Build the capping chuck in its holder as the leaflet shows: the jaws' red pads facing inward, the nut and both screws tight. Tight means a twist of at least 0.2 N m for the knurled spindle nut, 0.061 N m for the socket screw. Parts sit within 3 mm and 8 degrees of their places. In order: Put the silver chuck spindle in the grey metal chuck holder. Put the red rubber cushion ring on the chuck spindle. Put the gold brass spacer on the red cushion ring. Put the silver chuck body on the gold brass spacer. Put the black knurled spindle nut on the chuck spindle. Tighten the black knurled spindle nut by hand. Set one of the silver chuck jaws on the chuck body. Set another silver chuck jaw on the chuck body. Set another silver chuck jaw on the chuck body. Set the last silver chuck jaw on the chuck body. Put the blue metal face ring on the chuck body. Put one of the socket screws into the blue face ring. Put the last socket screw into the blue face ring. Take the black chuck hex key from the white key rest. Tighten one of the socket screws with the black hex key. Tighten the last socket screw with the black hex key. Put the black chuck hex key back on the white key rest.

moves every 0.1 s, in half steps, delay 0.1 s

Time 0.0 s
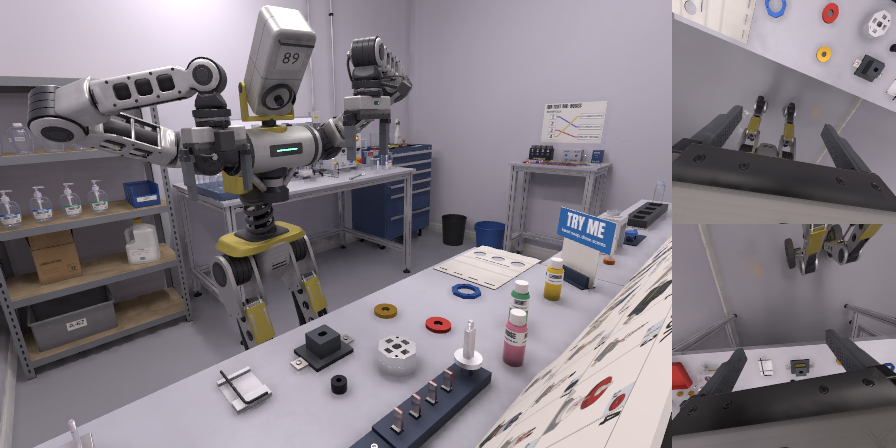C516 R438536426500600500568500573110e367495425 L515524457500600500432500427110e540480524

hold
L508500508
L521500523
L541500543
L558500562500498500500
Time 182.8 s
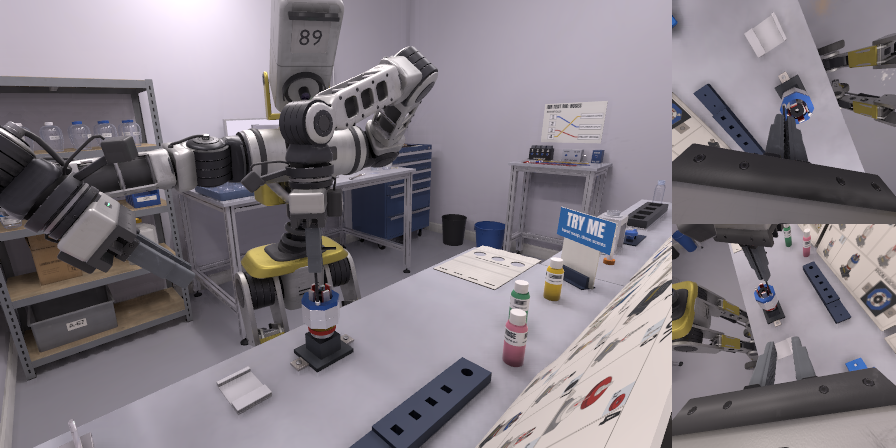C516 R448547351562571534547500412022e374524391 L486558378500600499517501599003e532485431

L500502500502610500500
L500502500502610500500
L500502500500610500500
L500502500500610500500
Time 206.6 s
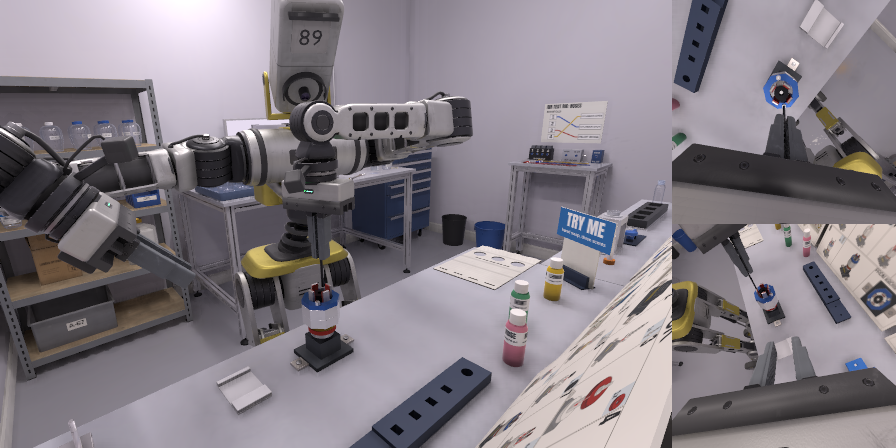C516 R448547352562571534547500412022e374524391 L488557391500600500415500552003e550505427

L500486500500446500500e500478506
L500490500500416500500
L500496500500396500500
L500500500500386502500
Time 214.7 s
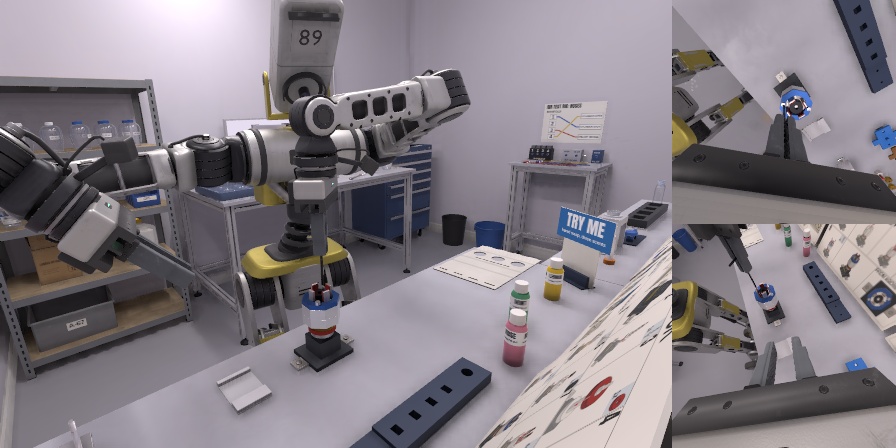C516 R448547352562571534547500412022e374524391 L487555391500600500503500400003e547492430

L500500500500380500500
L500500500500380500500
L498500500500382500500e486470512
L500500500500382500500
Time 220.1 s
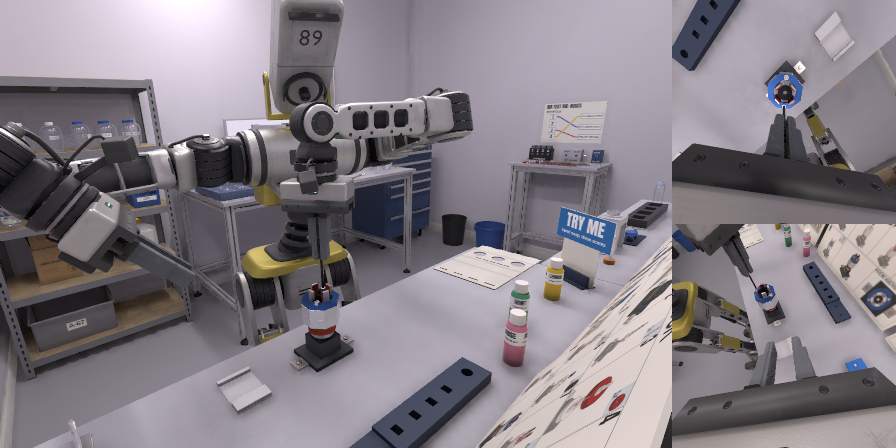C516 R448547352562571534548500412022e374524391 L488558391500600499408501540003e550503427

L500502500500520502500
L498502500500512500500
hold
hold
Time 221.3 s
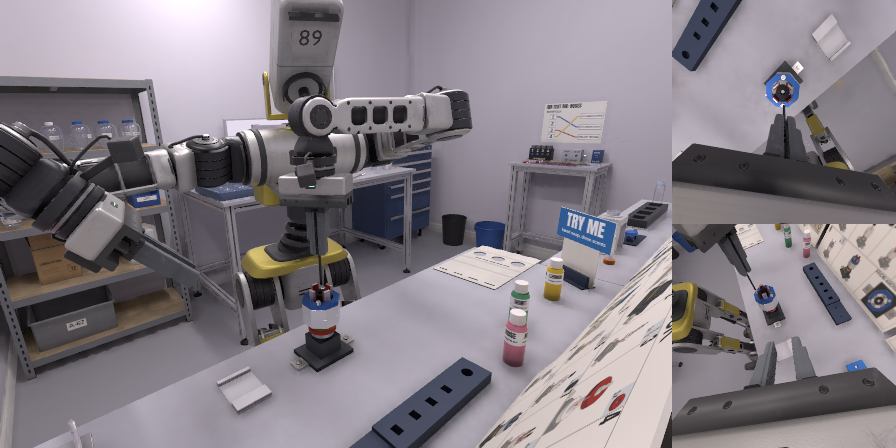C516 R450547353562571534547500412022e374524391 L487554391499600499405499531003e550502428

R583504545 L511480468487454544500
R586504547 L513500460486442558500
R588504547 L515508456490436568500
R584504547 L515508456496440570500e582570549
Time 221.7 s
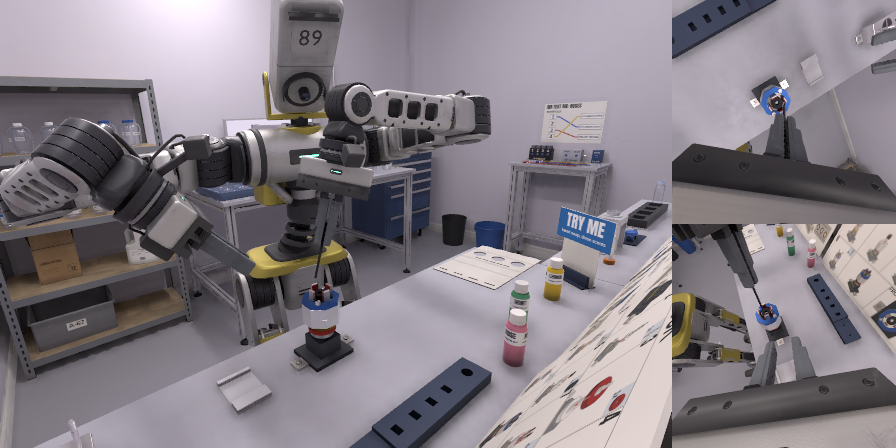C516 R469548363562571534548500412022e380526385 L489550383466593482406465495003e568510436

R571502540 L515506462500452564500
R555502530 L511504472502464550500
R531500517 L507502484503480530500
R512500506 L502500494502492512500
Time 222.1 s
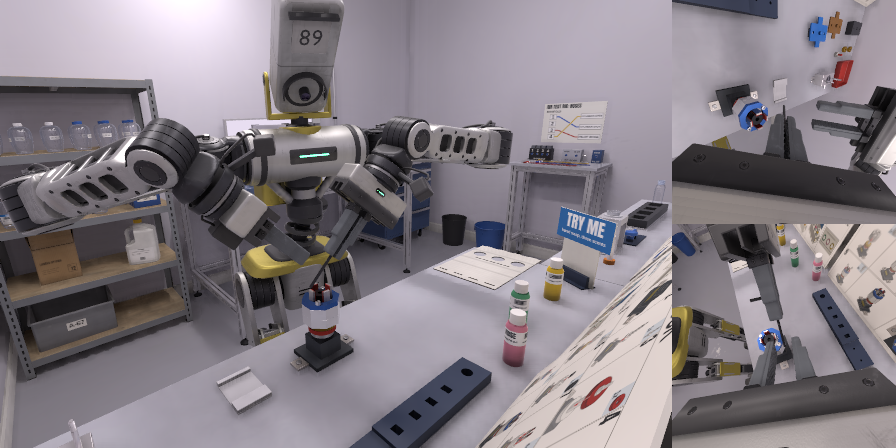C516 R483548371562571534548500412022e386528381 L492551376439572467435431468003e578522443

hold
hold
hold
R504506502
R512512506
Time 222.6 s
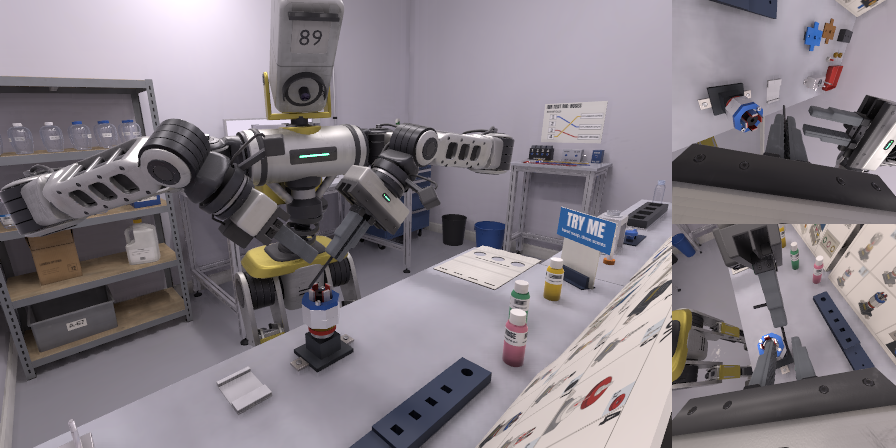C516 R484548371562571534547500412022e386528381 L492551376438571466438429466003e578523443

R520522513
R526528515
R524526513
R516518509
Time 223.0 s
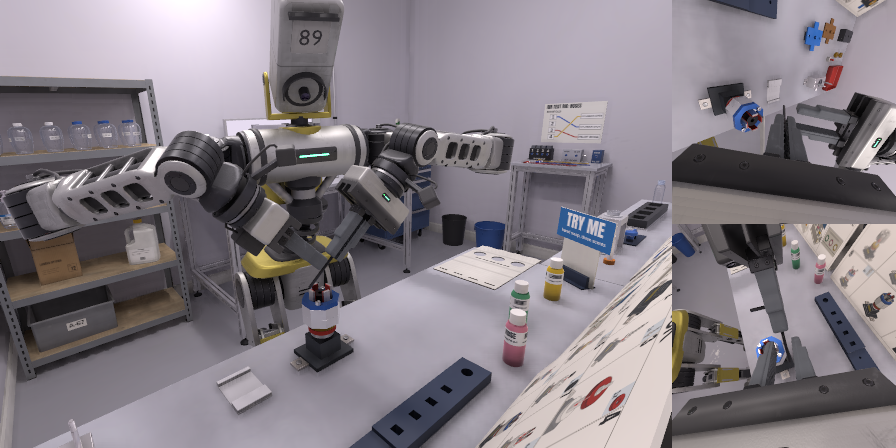C516 R489553374562571534548500412022e389530380 L492551376438571466438429466003e578522443

R508510504
hold
hold
R500500500500500500478
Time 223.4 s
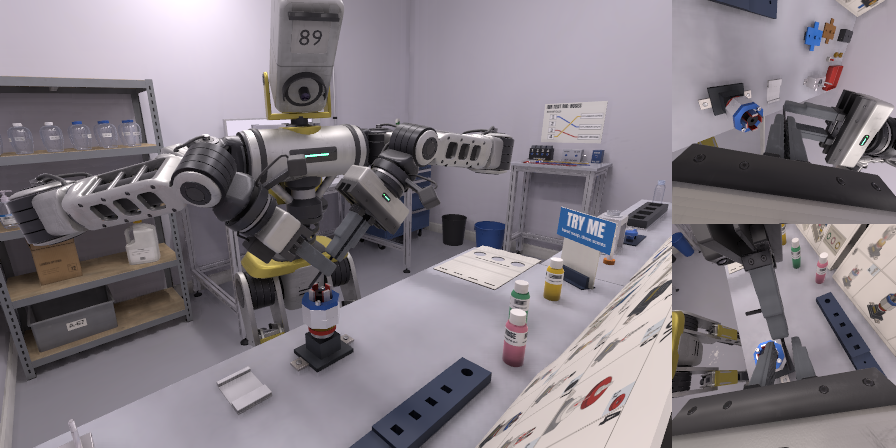C516 R490555374562571534548500412022e389531379 L492551376438571466438429466003e578522443

hold
hold
hold
hold
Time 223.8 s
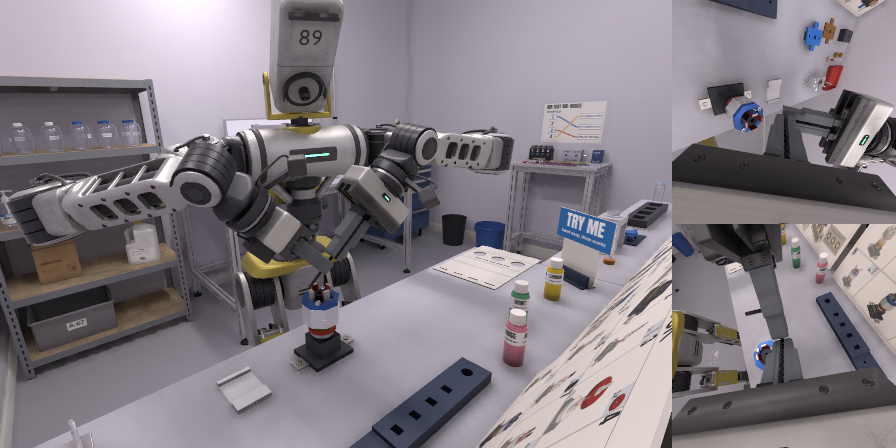C516 R490555374562571534547500412003e389531379 L492551376438571466438429466003e578522443

hold
L500500498500500500523
hold
hold
hold
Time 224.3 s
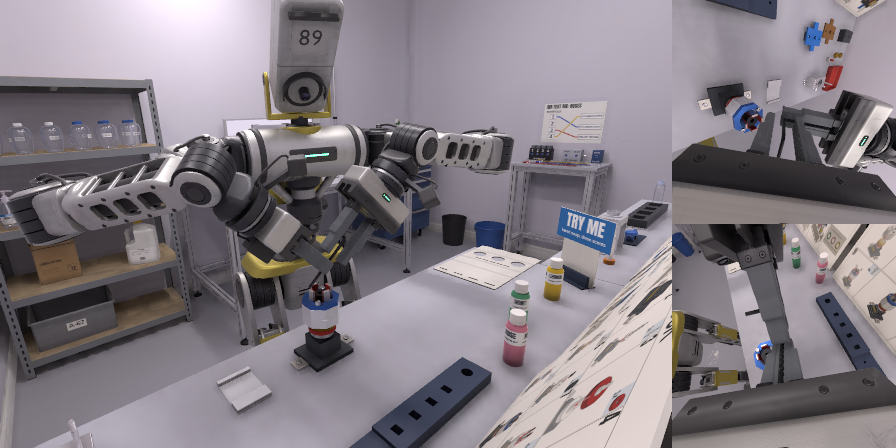C516 R490555374562571534548500412003e389531379 L492551375438571466438429466026e578522443

L502496504
L510490506
Re498492500 L522478511
R498502500502502504500 L531464517
R486510496506512512500 L539460523
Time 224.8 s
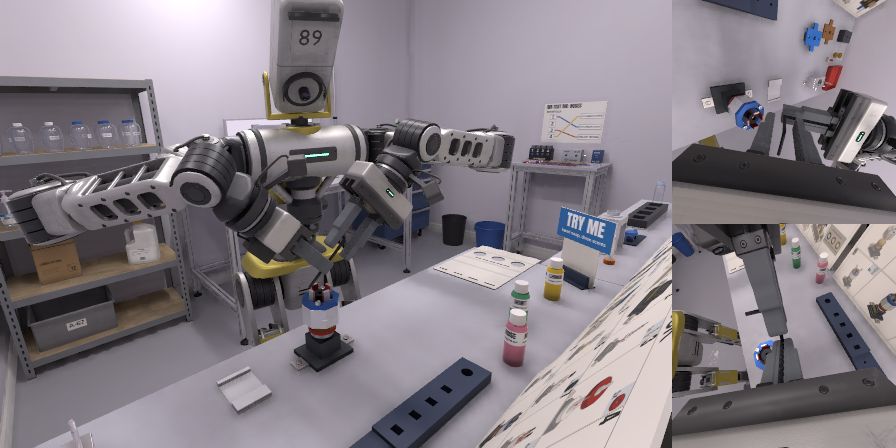C516 R490555374562571534547501412003e389530379 L496548377438571466438429466026e581521446

R470520491509524526500 L547464528
R454528488513536536500 L559474532
R444534486515546545500 L575486539
R441538484512552546500 L577496543500500500540
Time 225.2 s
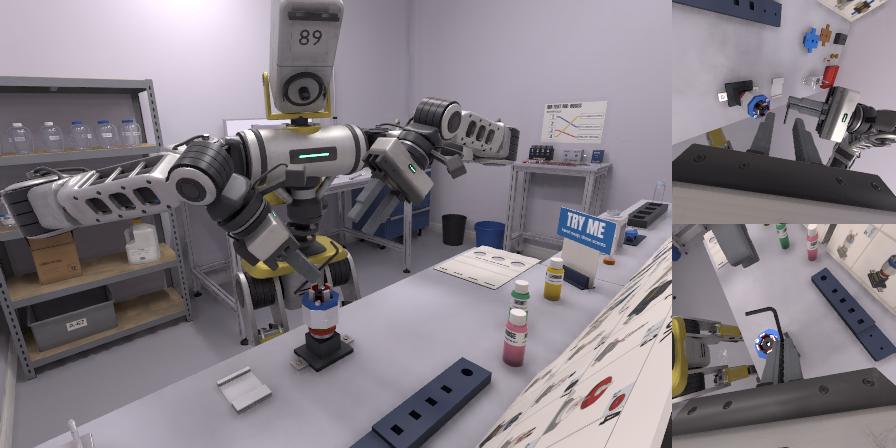C516 R483560372552581528526516405003e386527381 L507541384438571466438429466026e589520457

R441538484510554546500 L567500536500500500540
R439538484509556544500 L545502524500500500529
R439536482505558542500 L522500511
R439534484501560540500 L506500504
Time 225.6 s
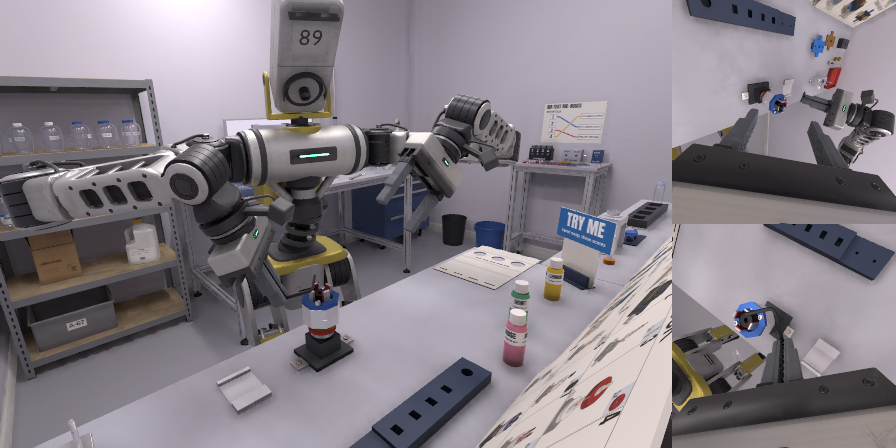C516 R469568369532593517479524405003e384525382 L520541390438570465438429467070e594522466

R439534484497562540500 Le502492502
R441538484493560536500
R447542484491556532500
R458554489491544524500
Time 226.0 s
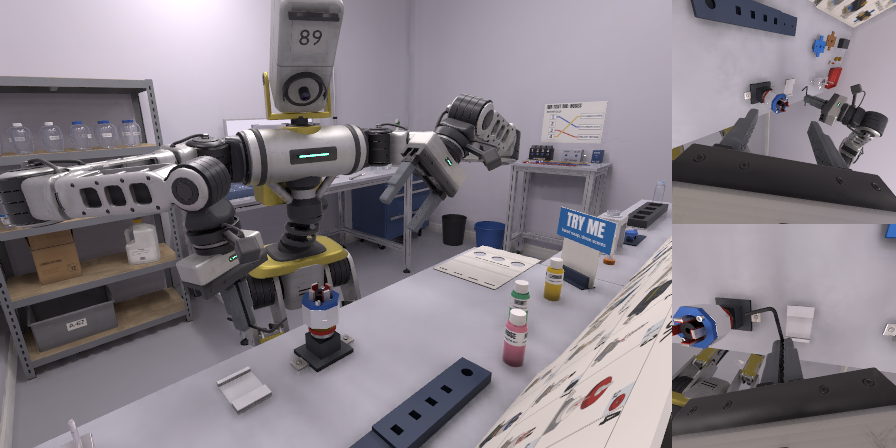C516 R456576365509600504435509425003e382525384 L520541391438571465438429467070e594521467

R476572493494526514500
R488574498498512506500
R496558500
R500534500
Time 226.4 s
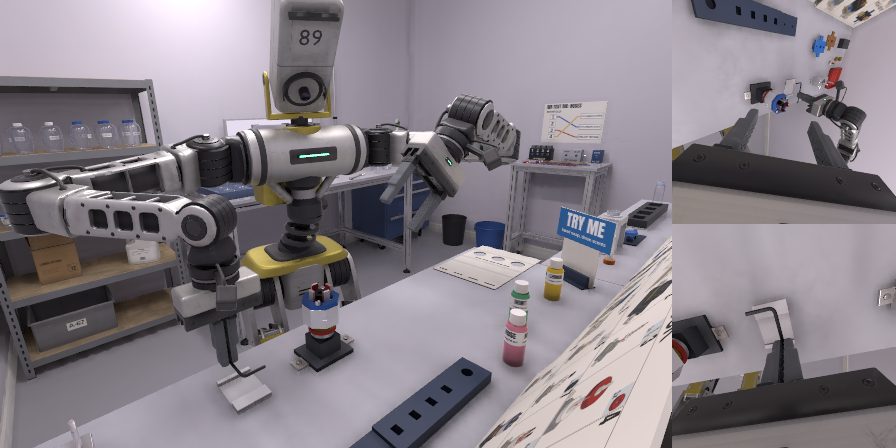C516 R451591364500600500422500438003e383529384 L520541391438571466438429467070e594521467

R502514500
hold
R500500500
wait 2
R500504500
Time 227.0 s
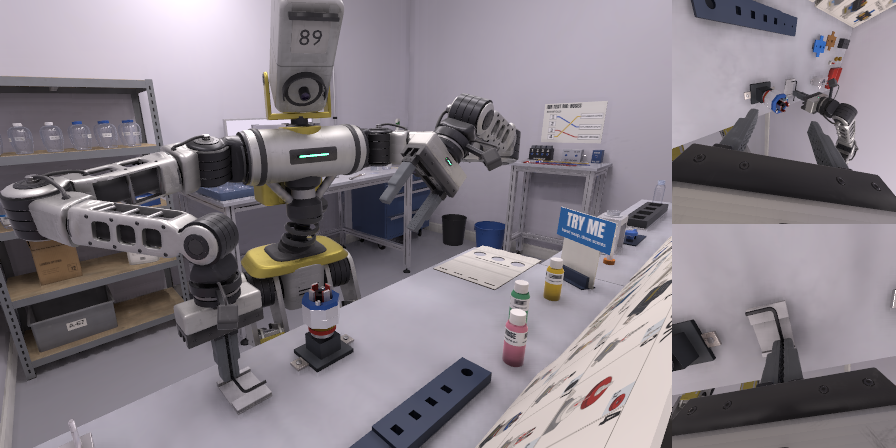C516 R452594364500600500422500437003e383530384 L520541391438571466438429467070e594521467

R500512500e502496498
R500518500
R500520500
R500518502
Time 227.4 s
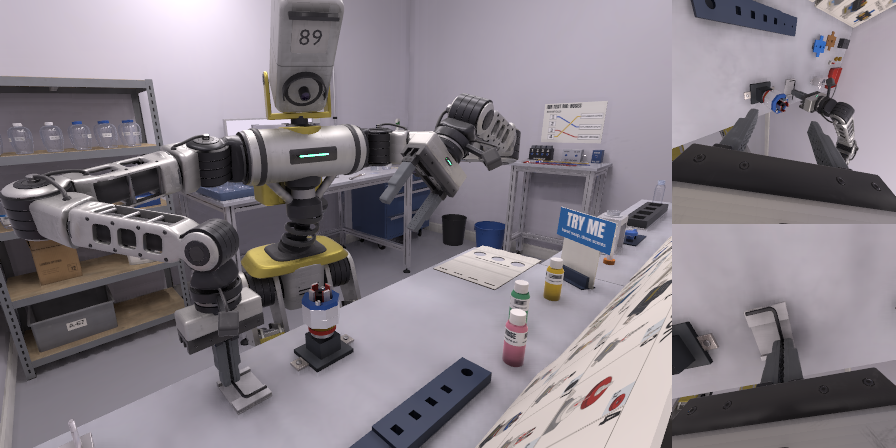C516 R451597364500600500422500437003e383530383 L520541391438571466438429467070e594521467

R500510500
R500504500
R500502500500500500519
hold
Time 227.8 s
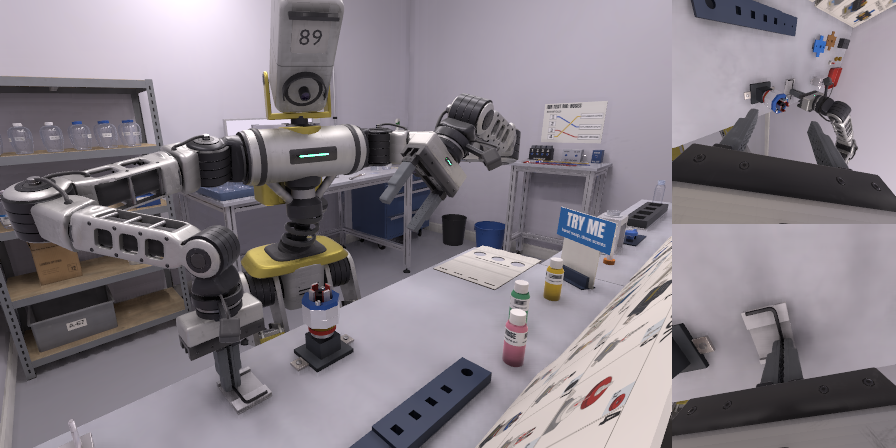C516 R452598364500600500422500437015e383530383 L520541391438571466438429467070e594521467

hold
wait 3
R500492500
R500480500
R500460500
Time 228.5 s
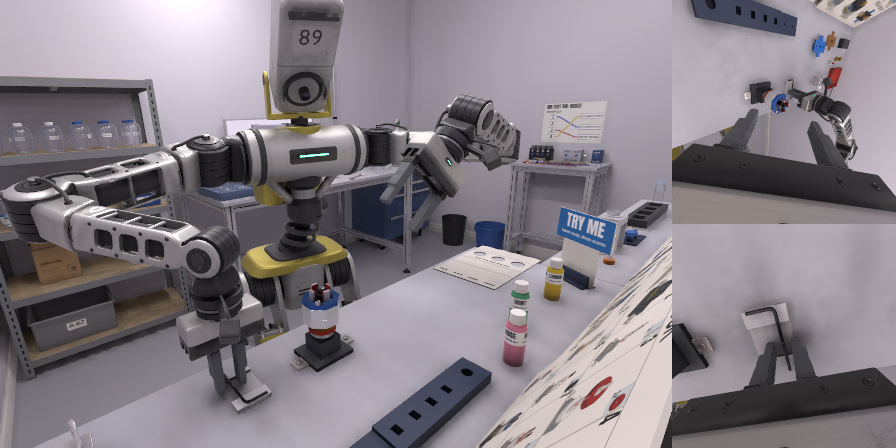C516 R452597364500600500422500437022e383530384 L520541391438571466438429467070e594521467

R500440500
R500420500
R500408500500500500540
R500404500500500500540
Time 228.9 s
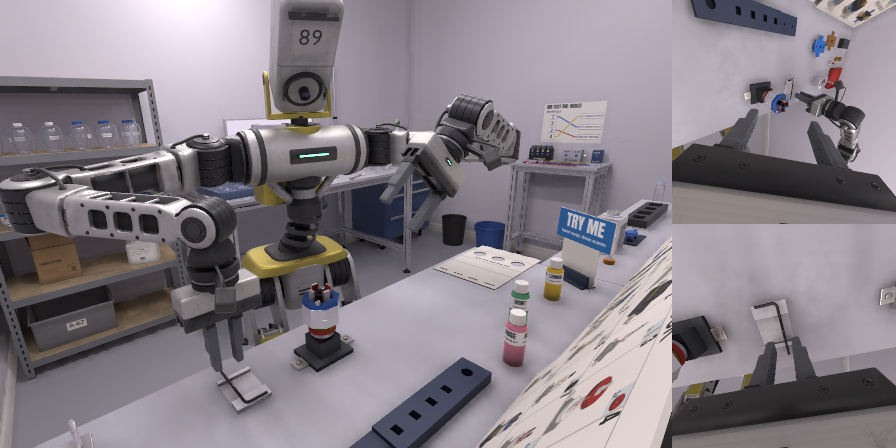C516 R452583364500600500422500437022e382526384 L520541391438571466438429467070e594521467

R500406500500500500536
R500420500
R500438500
R500466500
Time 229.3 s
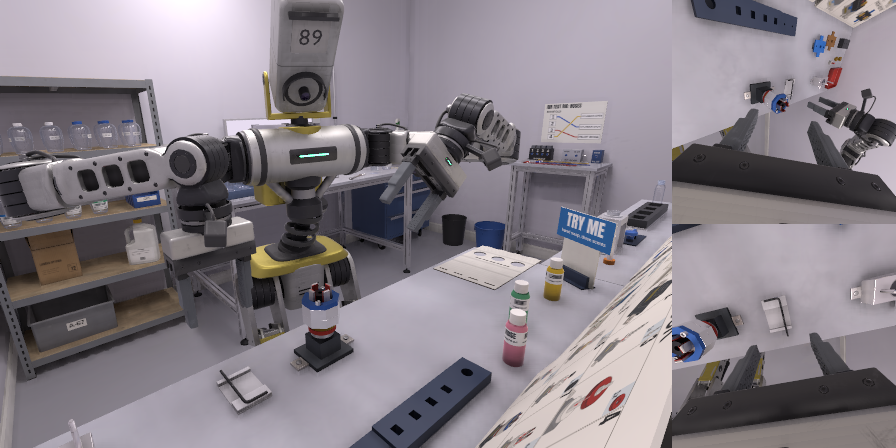C516 R451564364501600499422500437070e383521383 L520541391438571466438429467070e594521467

R500488500
R500498500
hold
hold
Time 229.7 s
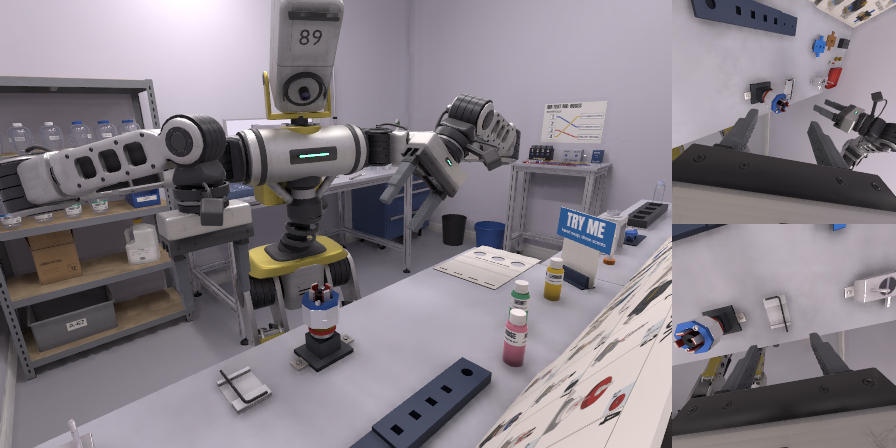C516 R451561364500600500422500437070e383521383 L520541391438571466438429467070e594521467

hold
hold
hold
hold
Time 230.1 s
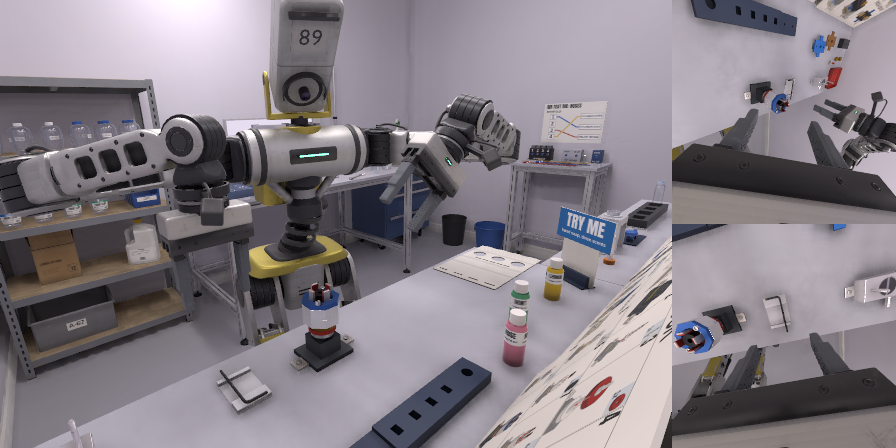C516 R451561364500600500422500437070e383521383 L520541391438571466438429467070e594521467

hold
hold
hold
hold
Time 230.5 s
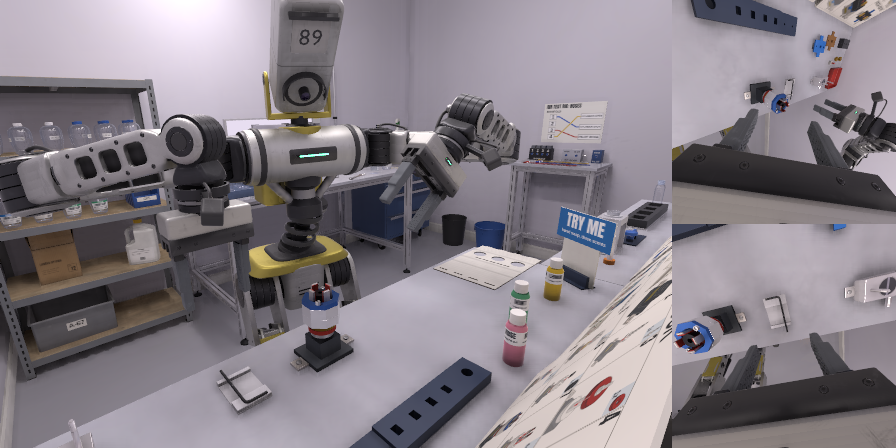C516 R451561364500600500422500437070e383521383 L520541391438571466438429467070e594521467

done
